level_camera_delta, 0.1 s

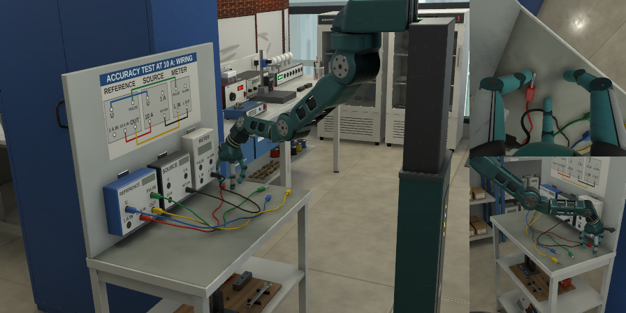R -47 719 1960, -2 100 1, 92 3 -40, 60, tips 0 -39 152, 33 19 153, -33 19 153. Base. Camera 1535, -1 30 95, 100 5 0

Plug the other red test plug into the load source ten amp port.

R509501490500500500500t500500500i499500500m500500500 B500500500
